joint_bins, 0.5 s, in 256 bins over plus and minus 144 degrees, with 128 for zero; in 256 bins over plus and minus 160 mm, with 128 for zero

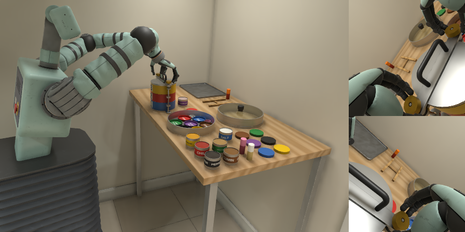R joints 137 31 -105 78 117 -88 119, 613 16 170, 1 1 -100, 94 -33 1, 32, tips 12 17 104, 20 61 105, 5 62 105. L joints 111 66 -78 86 115 -71 37, 641 170 171, -1 0 -100, -87 49 1, 32, tips 13 -17 104, 20 -61 105, 6 -62 106. Torso joints 149. Base. Camera -41 -1049 503, 50 77 -38, 84 -54 3

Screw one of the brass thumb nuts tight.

114 139 145 133 121 146 73 106 128 128 129 128 128 128 128 129 128 142 120 111 129 123 110 189 107 128 128 128 128 127 128 128 128 128 128 128 128 128
